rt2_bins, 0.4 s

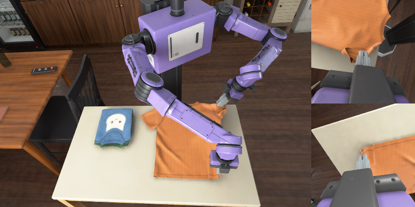R 648 -172 64, 0 0 -100, -56 -83 0, 2. L 400 22 110, -23 -40 -89, -87 50 0, 3. Base. Camera 856 -489 894, -60 24 -76, 46 88 -9

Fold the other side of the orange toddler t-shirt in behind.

0 135 138 119 128 128 136 255 138 145 111 109 139 127 254 128 128 128
